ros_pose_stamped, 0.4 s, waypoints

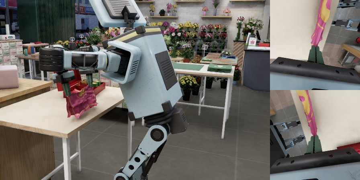R 333 42 141, -18 11 -98, 98 1 -18, 2. L 330 276 143, -20 -6 -98, -98 -1 20, 2. Base. Camera -511 1417 525, 36 -90 -25, -93 -37 2
right_pose: {position: {x: 0.3335, y: 0.0423, z: 0.1415}, orientation: {x: -0.702, y: -0.704, z: 0.025, w: 0.101}}
right_gripper: {position: 0.0018}
left_pose: {position: {x: 0.3304, y: 0.2760, z: 0.1432}, orientation: {x: 0.709, y: -0.698, z: -0.049, w: 0.093}}
left_gripper: {position: 0.0018}
base: {forward: 0.0000, left: 0.0000, turn_left: 0.000}

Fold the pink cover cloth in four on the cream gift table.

right_pose: {position: {x: 0.4083, y: 0.0429, z: 0.1212}, orientation: {x: -0.704, y: -0.701, z: 0.031, w: 0.109}}
right_gripper: {position: 0.0008}
left_pose: {position: {x: 0.4054, y: 0.2766, z: 0.1223}, orientation: {x: 0.710, y: -0.695, z: -0.054, w: 0.098}}
left_gripper: {position: 0.0021}
base: {forward: 0.0001, left: 0.0000, turn_left: 0.000}
